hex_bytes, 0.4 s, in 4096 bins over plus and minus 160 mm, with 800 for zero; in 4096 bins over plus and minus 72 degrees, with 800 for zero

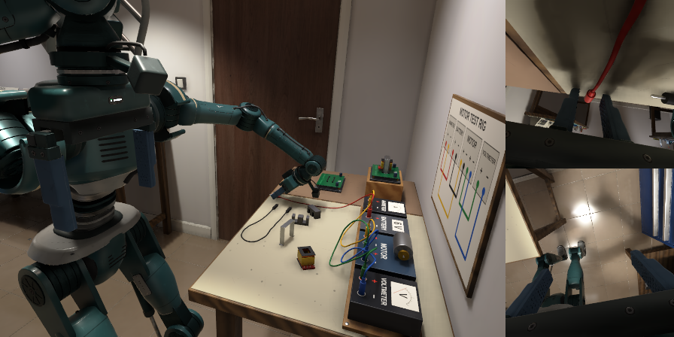R -159 144 326, 0 100 0, -36 0 -93, 110. L 99 485 1116, -59 70 41, -57 0 -82, 30. Base. Camera 500, 0 32 95, 100 -1 0

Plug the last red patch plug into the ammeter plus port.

800800800800800800000800800800800800800FFF800800800
